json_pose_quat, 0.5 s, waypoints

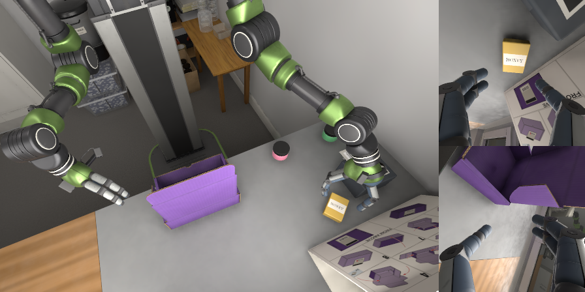R 447 -208 184, 56 53 -64, 47 44 77, 68, tips 0 -43 145, 12 42 147, -12 42 146. L 670 382 87, 19 -28 -94, 83 56 0, 80, tips 0 49 146, 12 -48 147, -12 -48 147. Base. Camera 780 5 753, -54 15 -83, 38 92 -8
{"right": {"position": [0.447, -0.208, 0.184], "rotation": [0.167, 0.360, 0.831, 0.390], "gripper": 0.068, "thumb": [0.000, -0.043, 0.145], "index": [0.012, 0.042, 0.147], "middle": [-0.012, 0.042, 0.146]}, "left": {"position": [0.670, 0.382, 0.087], "rotation": [0.153, 0.459, 0.871, -0.082], "gripper": 0.080, "thumb": [0.000, 0.049, 0.146], "index": [0.012, -0.048, 0.147], "middle": [-0.012, -0.048, 0.147]}, "base": [0.000, 0.000, 0.000]}

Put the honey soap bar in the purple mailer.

{"right": {"gripper": 0.069, "middle": [-0.012, 0.043, 0.146]}, "left": {"position": [0.673, 0.384, 0.022], "rotation": [0.095, 0.464, 0.880, -0.050], "gripper": 0.081, "thumb": [0.000, 0.050, 0.146], "middle": [-0.012, -0.049, 0.147]}}
